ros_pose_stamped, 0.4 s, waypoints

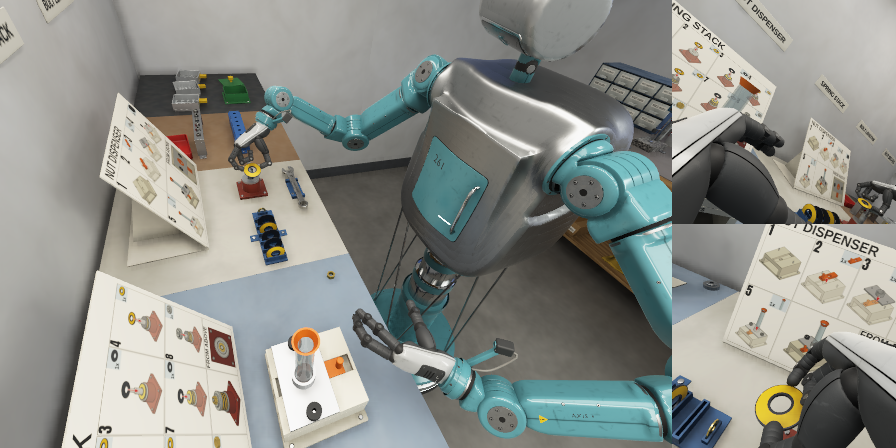R 543 -329 119, 0 41 -91, 100 -1 0, 27, tips 17 18 107, 17 76 108, 6 45 65. L 394 224 155, 3 -100 -6, -98 -2 -21, 96, tips 15 12 123, 21 -106 124, 4 -106 125. Base. Camera 631 441 641, -32 -65 -69, -93 36 10
right_pose: {position: {x: 0.5427, y: -0.3291, z: 0.1190}, orientation: {x: -0.694, y: -0.690, z: -0.147, w: 0.146}}
right_gripper: {position: 0.0274}
right_thumb: {thumb_x: 0.0167, thumb_y: 0.0182, thumb_z: 0.1067}
right_index: {index_x: 0.0165, index_y: 0.0765, index_z: 0.1079}
right_middle: {middle_x: 0.0061, middle_y: 0.0448, middle_z: 0.0648}
left_pose: {position: {x: 0.3936, y: 0.2236, z: 0.1548}, orientation: {x: 0.467, y: -0.557, z: 0.541, w: 0.423}}
left_gripper: {position: 0.0960}
left_thumb: {thumb_x: 0.0151, thumb_y: 0.0119, thumb_z: 0.1231}
left_index: {index_x: 0.0212, index_y: -0.1056, index_z: 0.1243}
left_middle: {middle_x: 0.0041, middle_y: -0.1062, middle_z: 0.1253}
base: {forward: 0.0000, left: 0.0000, turn_left: 0.000}

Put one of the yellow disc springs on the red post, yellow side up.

right_pose: {position: {x: 0.5442, y: -0.3929, z: 0.1105}, orientation: {x: -0.659, y: -0.652, z: -0.267, w: 0.262}}
right_gripper: {position: 0.0120}
right_thumb: {thumb_x: 0.0165, thumb_y: 0.0218, thumb_z: 0.1056}
right_index: {index_x: 0.0171, index_y: 0.0714, index_z: 0.1067}
right_middle: {middle_x: 0.0061, middle_y: 0.0448, middle_z: 0.0647}
left_pose: {position: {x: 0.3935, y: 0.2234, z: 0.1550}, orientation: {x: 0.467, y: -0.557, z: 0.541, w: 0.423}}
